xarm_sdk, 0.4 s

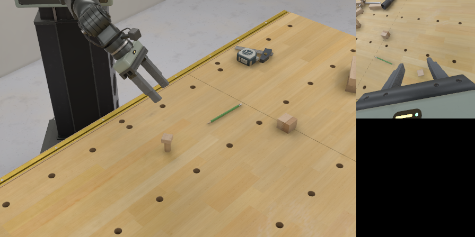R 679 392 223, 19 63 -75, 96 -29 0, 62. Camera 1838 432 1058, -78 1 -63, 2 100 -1
arm.set_servo_cartesian([678.8, 392.2, 223.1, 179.9, -41.2, 73.5])
arm.set_gripper_position(479)

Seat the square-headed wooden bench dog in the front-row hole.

arm.set_servo_cartesian([678.7, 392.1, 178.6, 179.9, -42.3, 73.5])
